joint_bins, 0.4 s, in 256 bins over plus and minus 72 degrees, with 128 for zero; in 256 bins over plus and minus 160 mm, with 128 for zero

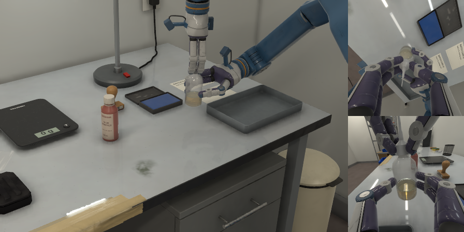R joints 96 -19 54 100 -73 -49, 621 178 839, 0 99 -14, 100 0 0, 39, tips 0 -29 145, 12 27 146, -12 28 146. L joints 136 -5 79 5 -56 147, 621 186 909, 0 0 -100, 83 -56 0, 11, tips 0 14 145, 12 -14 146, -12 -14 146. Torso joints 632. Camera -288 1016 1404, 68 -57 -46, -63 -77 2

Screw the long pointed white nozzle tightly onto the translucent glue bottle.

128 128 128 128 128 128 49 128 128 128 128 128 128 128 128 128 128 127 128 128 128 59 1 128 128 128 128 128 128 128 128 128 128
